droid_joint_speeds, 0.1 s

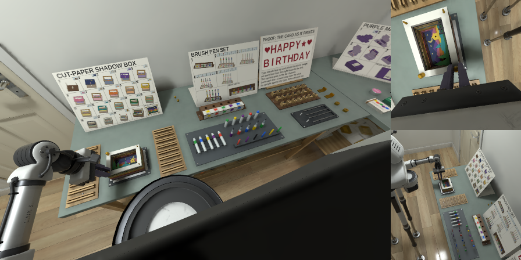R joints -108 73 87 120 -93 -96 78, 526 246 80, 2 -28 -96, -100 1 -2, 12. Torso joints 664. Base. Camera 238 -24 638, 54 -19 -82, -33 -94 0

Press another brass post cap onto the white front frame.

[-0.01, -0.03, 0.05, -0.02, 0.05, 0.02, 0.02, 1.00, -0.001, 0.000, 0.000, 0.00]
